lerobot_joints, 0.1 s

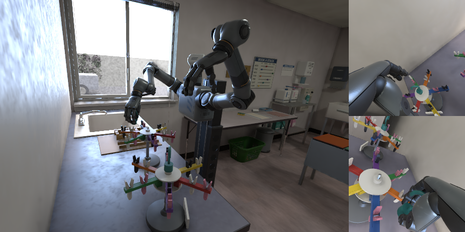R joints 120 33 -102 96 98 -36 41, 562 170 225, 1 1 -100, 64 77 2, 20, tips 16 28 123, 25 65 125, 6 66 124, -14 59 121. L joints 28 101 19 74 94 -101 -5, 440 606 459, 0 0 -100, -100 0 0, 96, tips 17 13 122, 29 -106 123, 6 -107 125, -18 -107 121. Torso joints 651. Base. Camera 781 1092 535, -44 -85 -28, -90 44 6
{"right_j1.pos": 120.2, "right_j2.pos": 33.1, "right_j3.pos": -101.7, "right_j4.pos": 95.6, "right_j5.pos": 97.5, "right_j6.pos": -35.8, "right_j7.pos": 40.7, "right_grip.pos": 21, "right_thumb_x.pos": 16.5, "right_thumb_y.pos": 28.4, "right_thumb_z.pos": 122.8, "right_index_x.pos": 25.1, "right_index_y.pos": 64.5, "right_index_z.pos": 124.9, "right_middle_x.pos": 5.6, "right_middle_y.pos": 65.8, "right_middle_z.pos": 124.5, "right_ring_x.pos": -13.6, "right_ring_y.pos": 58.6, "right_ring_z.pos": 121.3, "left_j1.pos": 28.3, "left_j2.pos": 100.5, "left_j3.pos": 18.9, "left_j4.pos": 74.3, "left_j5.pos": 94.4, "left_j6.pos": -100.8, "left_j7.pos": -5.2, "left_grip.pos": 100, "left_thumb_x.pos": 16.9, "left_thumb_y.pos": 12.6, "left_thumb_z.pos": 122.0, "left_index_x.pos": 29.1, "left_index_y.pos": -106.0, "left_index_z.pos": 123.5, "left_middle_x.pos": 5.6, "left_middle_y.pos": -106.9, "left_middle_z.pos": 124.6, "left_ring_x.pos": -18.0, "left_ring_y.pos": -107.0, "left_ring_z.pos": 121.0, "t1.pos": 650.8, "forward.pos": 0.0, "left.pos": 0.0, "turn_left.pos": 0.0}

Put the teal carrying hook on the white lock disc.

{"right_j1.pos": 117.2, "right_j2.pos": 27.7, "right_j3.pos": -92.1, "right_j4.pos": 87.9, "right_j5.pos": 107.0, "right_j6.pos": -40.3, "right_j7.pos": 20.9, "right_grip.pos": 6, "right_thumb_x.pos": 19.7, "right_thumb_y.pos": 51.2, "right_thumb_z.pos": 115.1, "right_index_x.pos": 24.1, "right_index_y.pos": 48.4, "right_index_z.pos": 119.6, "right_middle_x.pos": 5.6, "right_middle_y.pos": 58.4, "right_middle_z.pos": 121.4, "right_ring_x.pos": -13.7, "right_ring_y.pos": 58.5, "right_ring_z.pos": 121.3, "left_j1.pos": 28.4, "left_j2.pos": 100.7, "left_j3.pos": 18.7, "left_j4.pos": 74.1, "left_j5.pos": 94.5, "left_j6.pos": -100.8, "left_j7.pos": -5.3, "left_grip.pos": 100, "left_thumb_x.pos": 16.8, "left_thumb_y.pos": 12.6, "left_thumb_z.pos": 122.0, "left_index_x.pos": 29.1, "left_index_y.pos": -106.0, "left_index_z.pos": 123.5, "left_middle_x.pos": 5.6, "left_middle_y.pos": -106.9, "left_middle_z.pos": 124.6, "left_ring_x.pos": -18.0, "left_ring_y.pos": -107.0, "left_ring_z.pos": 121.0, "t1.pos": 650.1, "forward.pos": 0.0, "left.pos": 0.0, "turn_left.pos": 0.0}
